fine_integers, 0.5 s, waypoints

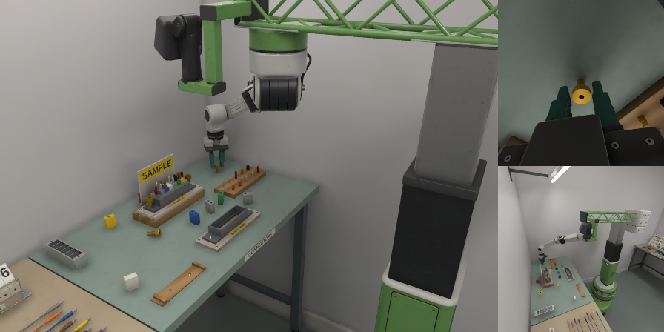R 822 -395 841, 0 0 -100, -66 -75 0, 31. Base. Camera -170 939 1614, 48 -77 -43, -85 -53 -1
82168,-39462,84135,29401,-11011,21,3142,0,0,0

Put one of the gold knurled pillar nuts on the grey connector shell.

82136,-39385,84765,29409,-11012,18,2142,8,0,-1
